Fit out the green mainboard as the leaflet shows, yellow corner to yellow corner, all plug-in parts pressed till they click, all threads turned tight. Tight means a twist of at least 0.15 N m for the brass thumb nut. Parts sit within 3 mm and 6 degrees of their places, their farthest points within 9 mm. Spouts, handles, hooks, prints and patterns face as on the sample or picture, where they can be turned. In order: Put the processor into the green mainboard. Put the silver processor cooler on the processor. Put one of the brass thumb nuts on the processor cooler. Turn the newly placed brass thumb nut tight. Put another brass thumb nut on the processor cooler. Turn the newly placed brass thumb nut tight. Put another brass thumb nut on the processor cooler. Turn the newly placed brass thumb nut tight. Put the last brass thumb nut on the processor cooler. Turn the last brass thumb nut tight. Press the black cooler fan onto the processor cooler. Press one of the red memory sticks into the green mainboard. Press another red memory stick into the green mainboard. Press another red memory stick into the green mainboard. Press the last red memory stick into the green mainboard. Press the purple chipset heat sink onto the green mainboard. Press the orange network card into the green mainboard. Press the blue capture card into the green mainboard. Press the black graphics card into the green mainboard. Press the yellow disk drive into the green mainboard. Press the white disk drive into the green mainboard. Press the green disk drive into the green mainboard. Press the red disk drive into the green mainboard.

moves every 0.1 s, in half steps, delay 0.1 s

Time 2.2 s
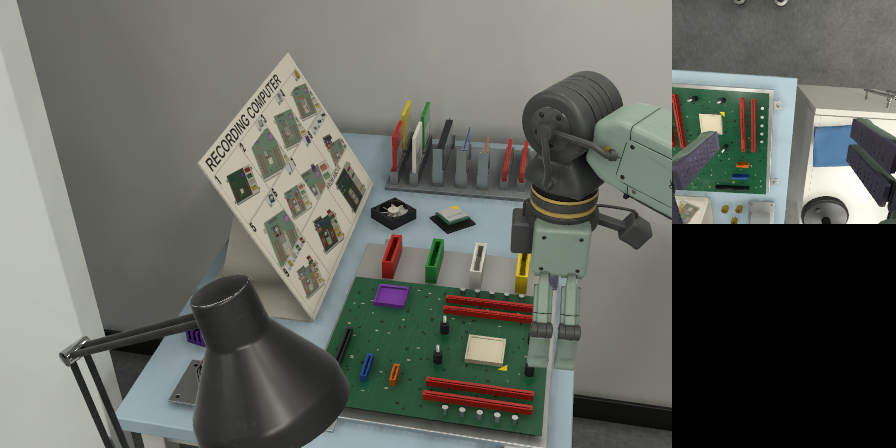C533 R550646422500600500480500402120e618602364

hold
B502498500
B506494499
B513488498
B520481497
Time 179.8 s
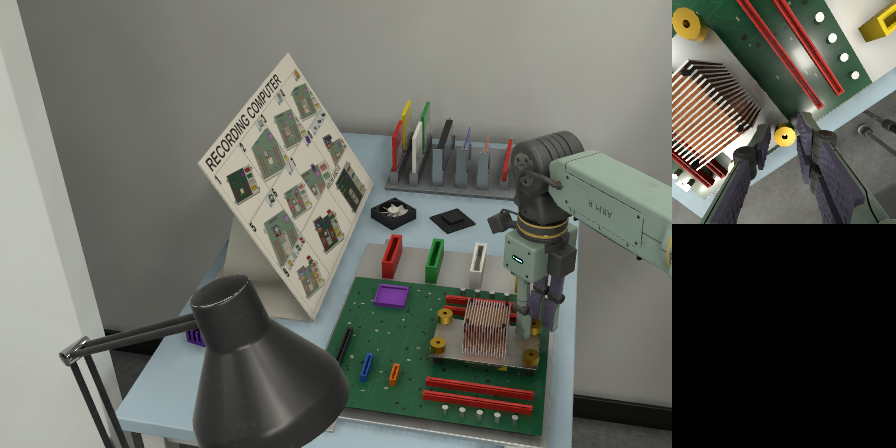C533 R560687473501600500573500569027e603618394

R501500497500382500500
R500498500500382500500e503482501
R500498500500386500500
R501500502500408500500
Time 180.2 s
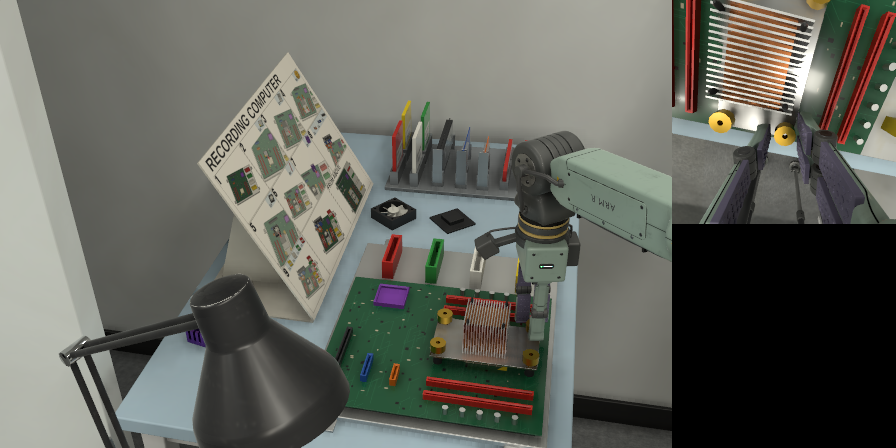C533 R560686473501600500494500600027e604613395

R500500500500436500485
R500500500500488500500
R500500500500538500500
R500500500500578500500
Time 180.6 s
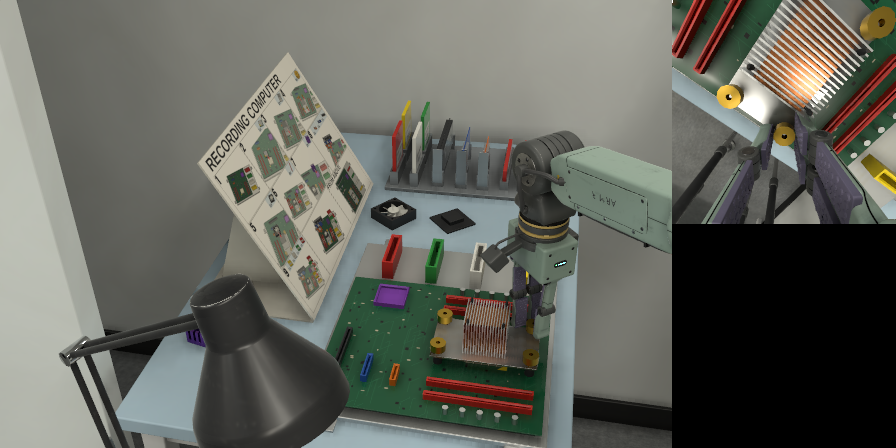C533 R560686473501600500466501594020e605610396

R498500501500604500500
R498500501500616500500
R498500501500618500500e496530495
R498500501500618500504
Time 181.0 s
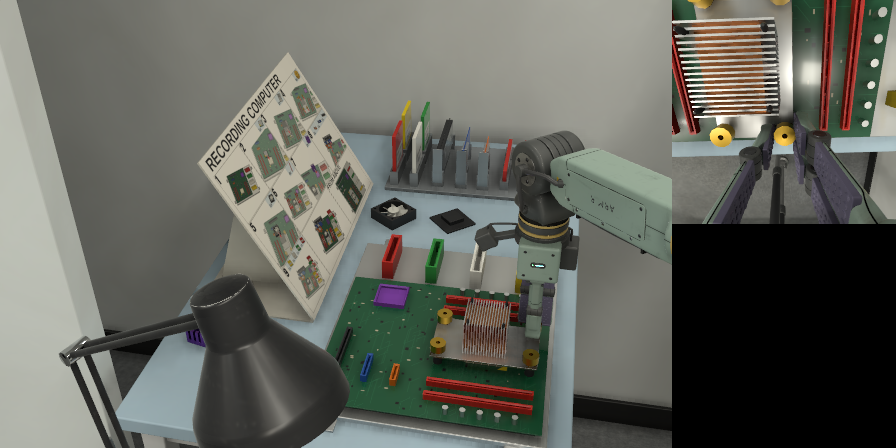C533 R560686473501600500529500596019e604614395

R500500500500616500500
R500500500500618500500
R500500500500616500500
R500500500500618500500
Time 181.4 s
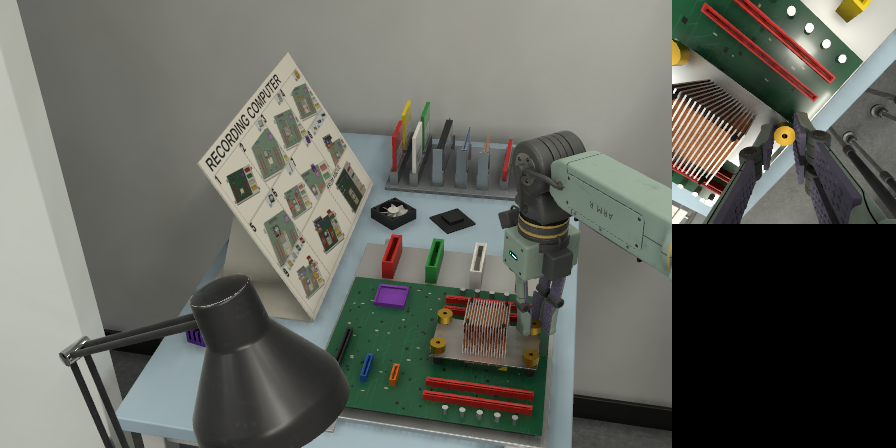C533 R560686473500600499596500530019e604619394

R500500500500620500500
R500500500500616500500e497524499
R500500500499618498500
R500500500499618498500
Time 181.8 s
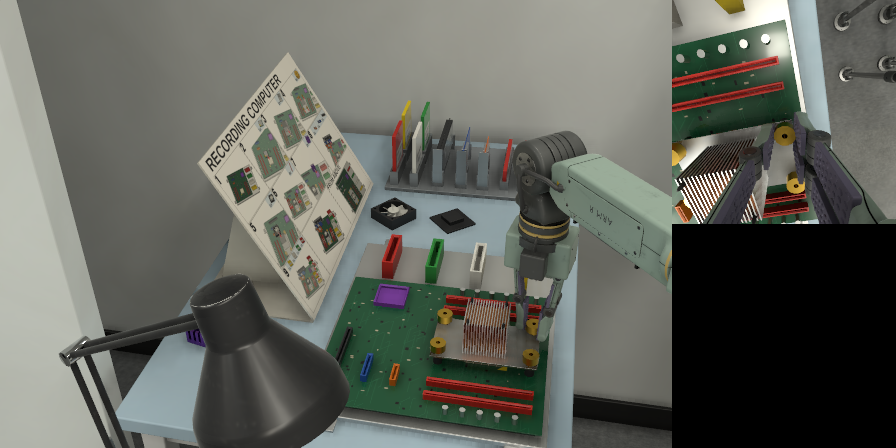C533 R560686473500600500584500445019e603623394

R500500500500616500500
R500500500500618500500
R500500500500616500500
R500500500500594500500
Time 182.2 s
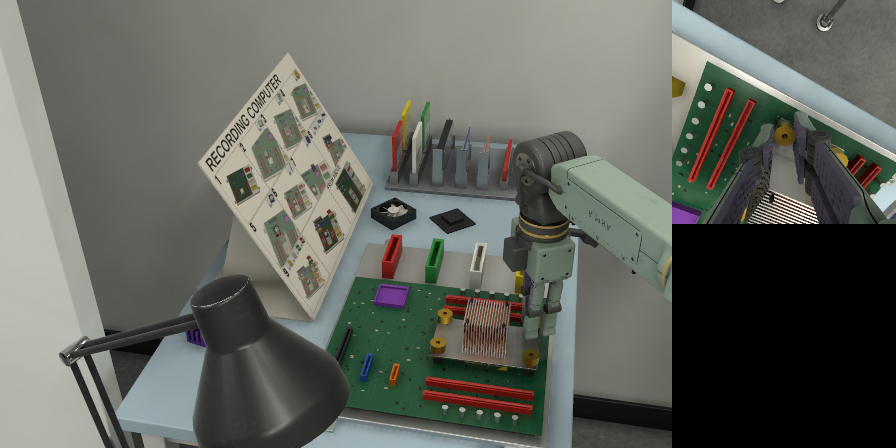C533 R560686473501600500513500401019e603627393

R500500500500564500510
R498500501500512500508
R498500501500464500500e498500501
R500500500500420500500
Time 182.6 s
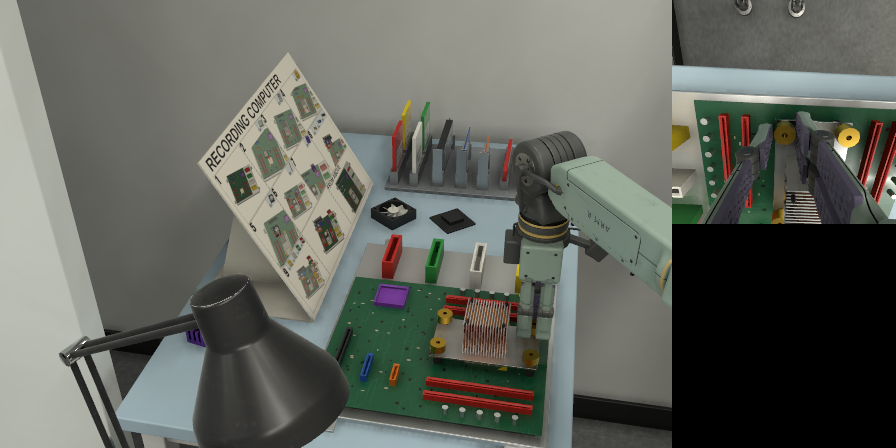C533 R560686473500600500483500401027e603628393

R500500500500394500500
R499500498500386500500
R500500500500382500500
R500500500500382500500e502488499
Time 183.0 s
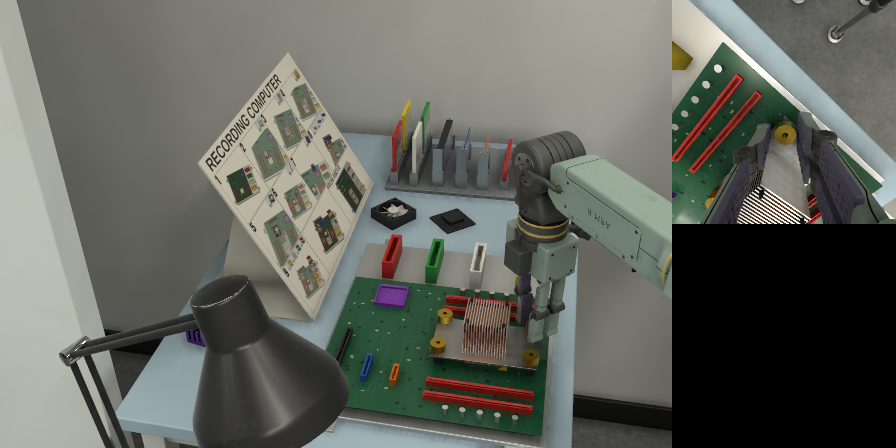C533 R560687473500600500555500417027e603626394

R500500500500382500500
R500500500500382500500
R500500500500382500500
R499500498500384500500
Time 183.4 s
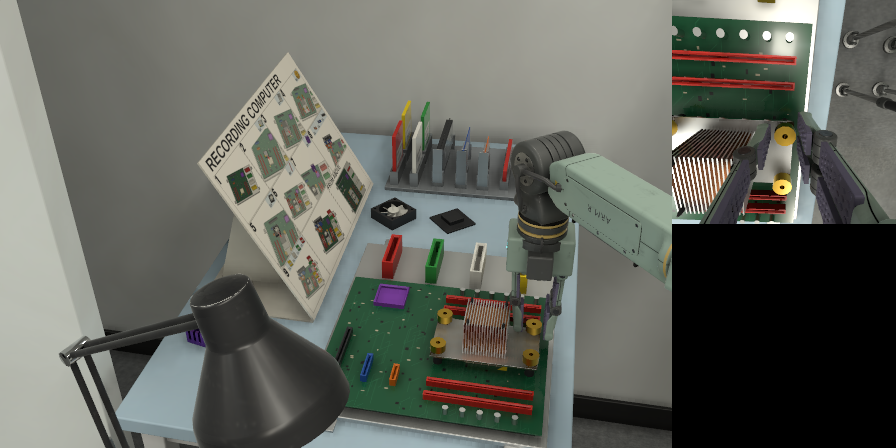C533 R560687473501600500599499489027e603622394

R499500498501382502500
R500500500501382502500e504486500
R502500499500382500500
R502500499500384500500
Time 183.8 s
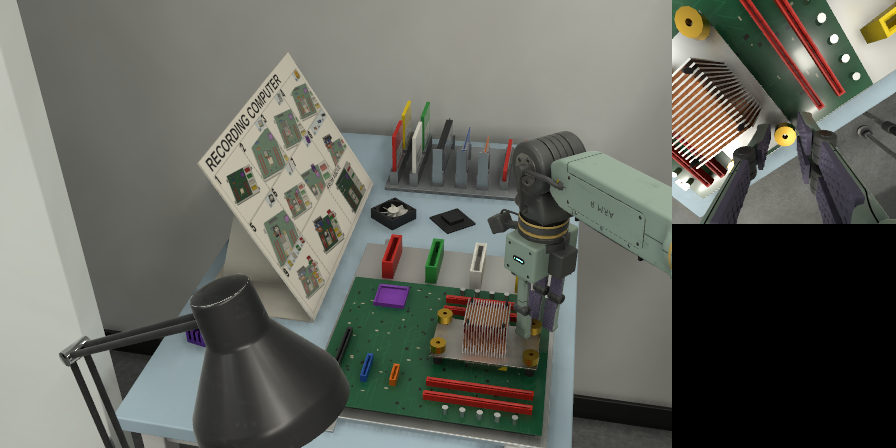C533 R560687473500600500573500569027e604618394

R500500500500384500500
R501500502500382500500
R500500500500386500500
R500500500500404500500
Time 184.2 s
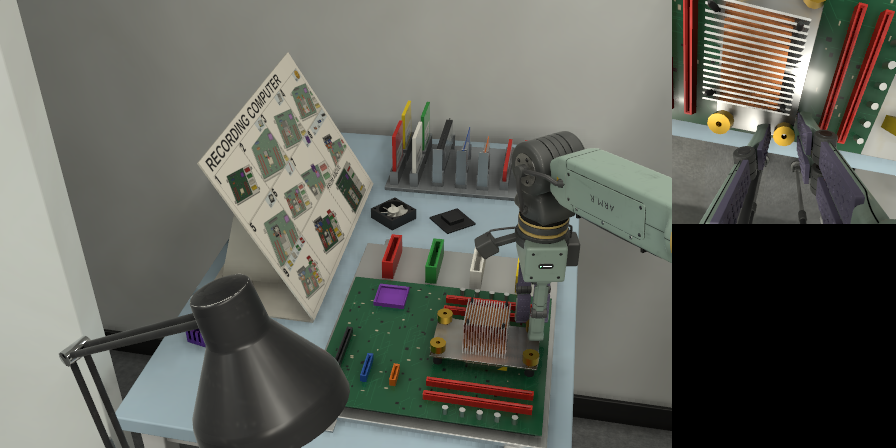C533 R560687473501600499495501600027e604613395

R500500500500436500482
R500500500500488500500
R500500500500538500500e502516493
R500500500500580500500
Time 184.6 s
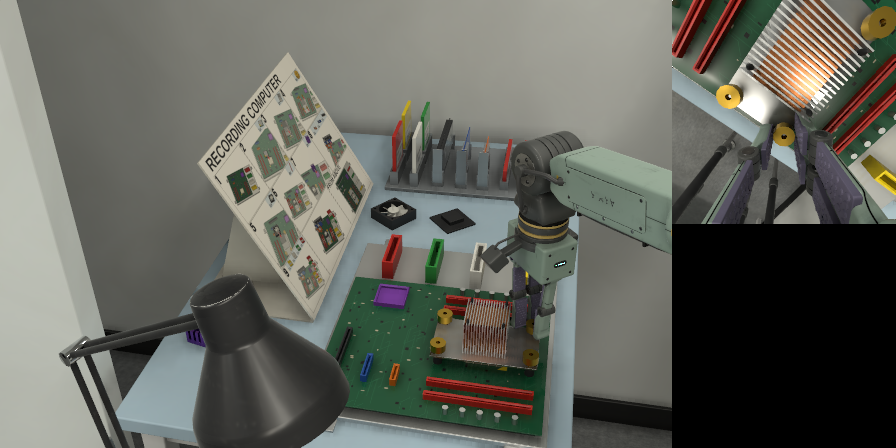C533 R560687473501600499465501594020e604610396

R500500500500606500500
R500500500502614499500
R500500500502616499500
R500500500500618500500
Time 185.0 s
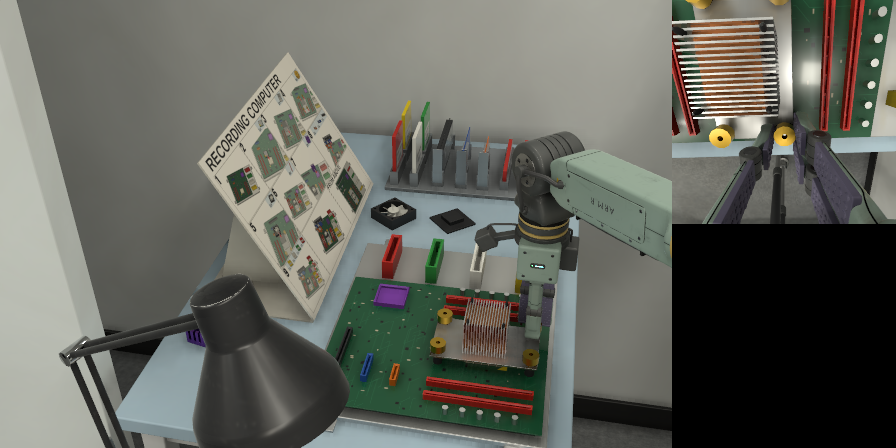C533 R560687473501600500539500592019e604615395

R500500500500620500500
R500500500500616500500e497526497
R500500500500620500500
R500500500500616500500
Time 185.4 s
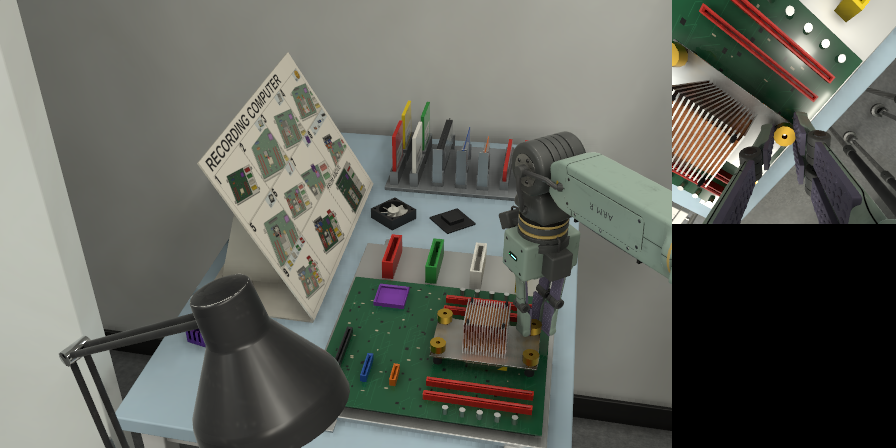C533 R560687473500600500596500529019e604620394

R500500500500618500500
R500500500500620500500
R500500500500616500500
R500500500500618500500e497522499
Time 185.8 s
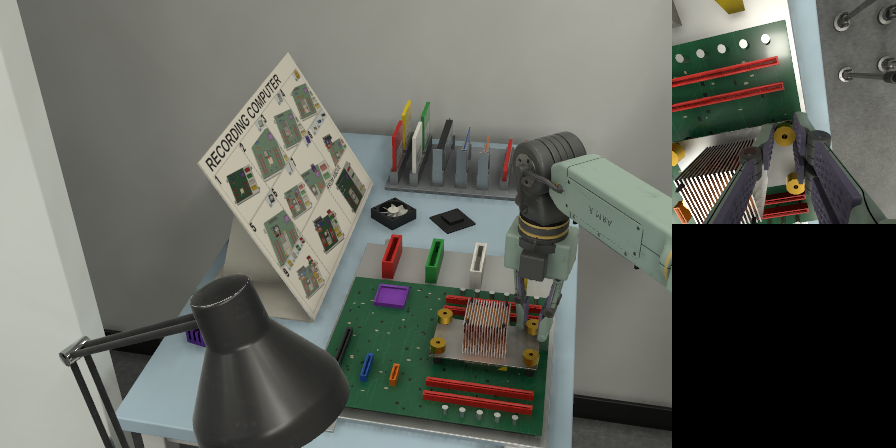C533 R560687473500600500584500446019e603623394

R500500500500618500500
R500500500500620500500
R500500500500616500500
R498500501500598500500
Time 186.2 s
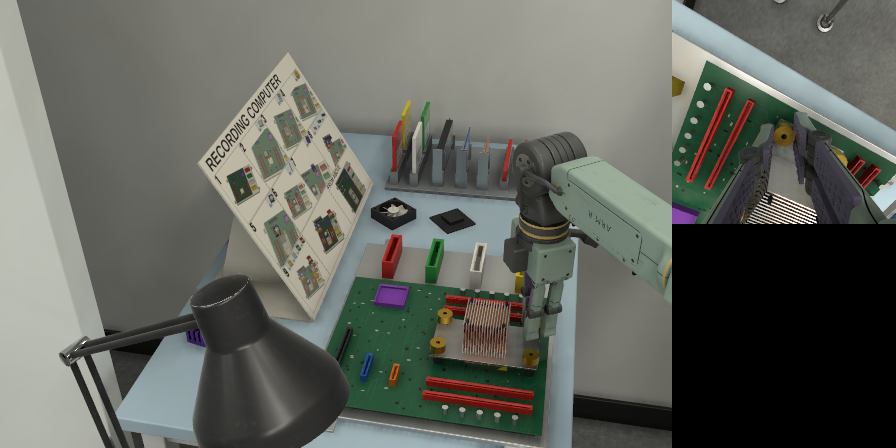C533 R560687473501600500514500401020e603627393

R498500501500570500500
R498500501500542500500
hold
hold
